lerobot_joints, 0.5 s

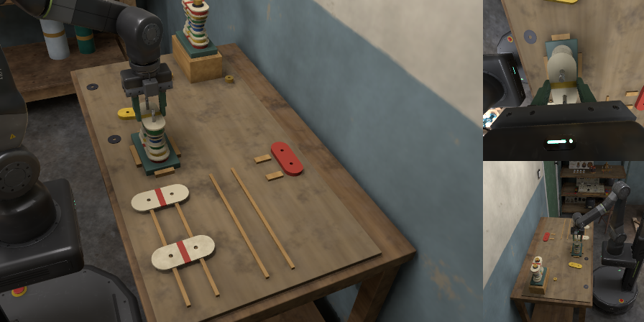R joints -26 14 105 0 61 114, 399 94 142, 0 0 -100, 100 5 0, 51. Torso joints 372. Camera 250 -843 823, 29 69 -67, 93 -36 4
{"j1.pos": -26.2, "j2.pos": 13.7, "j3.pos": 104.9, "j4.pos": 0.0, "j5.pos": 61.5, "j6.pos": 113.6, "grip.pos": 46, "t1.pos": 372.0}

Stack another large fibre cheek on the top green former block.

{"j1.pos": -26.1, "j2.pos": 14.7, "j3.pos": 105.6, "j4.pos": 0.0, "j5.pos": 59.7, "j6.pos": 113.4, "grip.pos": 59, "t1.pos": 372.0}
